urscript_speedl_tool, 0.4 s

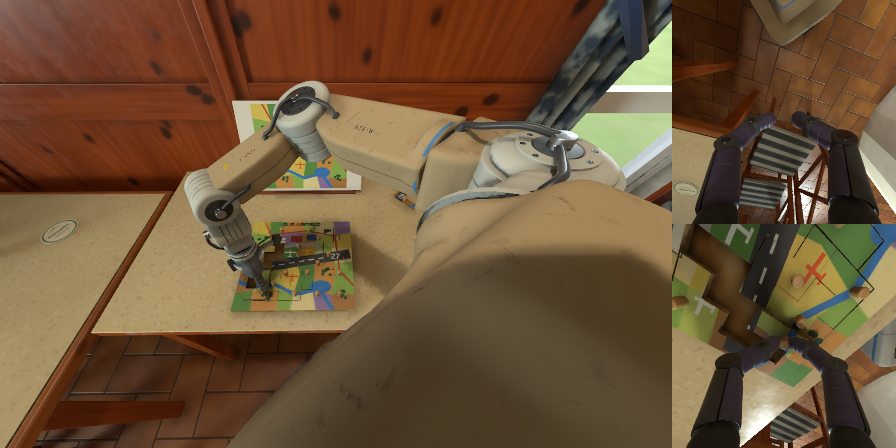R -199 576 257, 1 100 -2, 57 -2 -82, 7, tips 0 -12 146, 0 11 146. L -436 467 -200, 0 100 0, 37 0 -93, 18, tips 0 17 146, 0 -17 146. Base. Head -51 52. Camera 615, 0 79 62, 100 0 0

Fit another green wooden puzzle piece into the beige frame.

speedl(in_tool([-0.002, 0.007, 0.015, -0.03, -0.02, 0.02]), a=5) # right
rq_move(255) # right
set_thumb([0.000, 0.000, 0.000]) # right
set_index([0.000, 0.000, 0.000]) # right
speedl(in_tool([0.000, 0.000, 0.000, 0.00, 0.00, 0.00]), a=5) # left
rq_move(219) # left
set_thumb([0.000, 0.000, 0.000]) # left
set_index([0.000, 0.000, 0.000]) # left
set_base([0.000, 0.000, 0.000])
set_head([0.00, 0.00])
